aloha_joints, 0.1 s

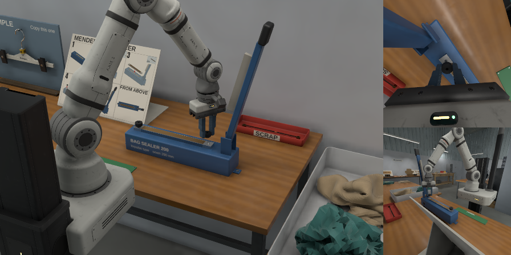R joints 27 27 118 -1 36 -84, 464 -207 923, -2 0 -100, -84 54 2, 25. Torso joints 521. Base. Camera -928 -828 1803, 78 38 -49, 43 -90 -1
[0.470, 0.477, 2.061, -0.010, 0.623, -1.463, 0.23, 0.521, 0.000, 0.000, 0.000]

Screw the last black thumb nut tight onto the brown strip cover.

[0.476, 0.501, 2.063, -0.008, 0.590, -1.494, 0.14, 0.521, 0.000, 0.000, 0.000]
